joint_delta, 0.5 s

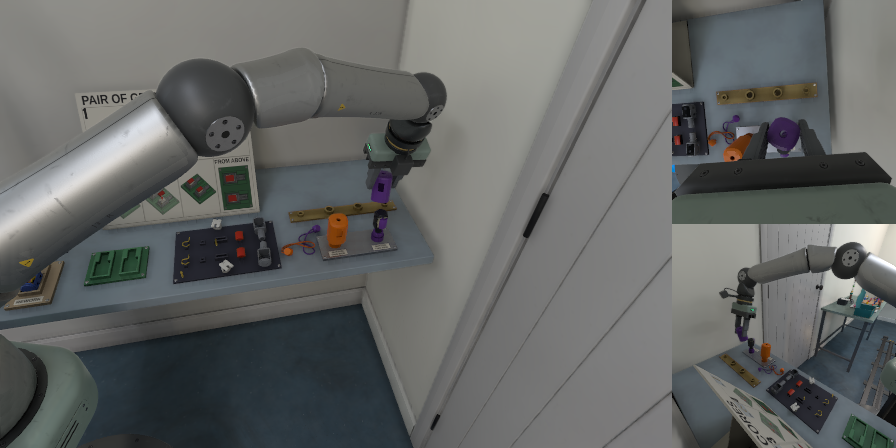R joints 55 59 12 49 9 70 -71, 550 -497 128, 27 17 -95, 34 -94 -7, 41. Torso joints 353. Base. Camera -150 -444 617, 75 4 -66, 10 -99 5

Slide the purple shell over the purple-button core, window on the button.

R584526589487505574203490
